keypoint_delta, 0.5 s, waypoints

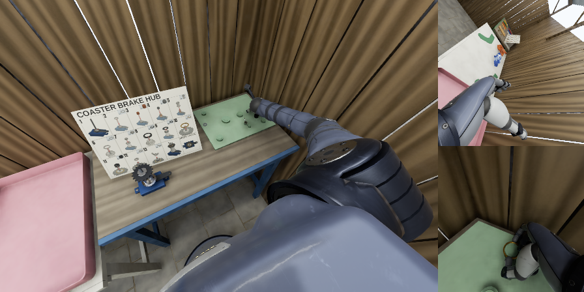R 197 650 728, -29 85 44, 83 -1 56, 22, tips 17 21 106, 17 72 108, 7 44 68, -10 41 61, -21 40 55. L -610 180 7, -60 -7 80, 75 -40 53, 96, tips 15 12 123, 21 -106 124, 4 -106 125, -13 -107 122, -28 -104 102. Base. Head -36 55. Camera 1519, 0 82 58, 100 0 0

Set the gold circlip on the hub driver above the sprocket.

R482462482510500506485500491t500502499i500497499m500500500r500500500l501500500 L500500500 B500500500 E501500
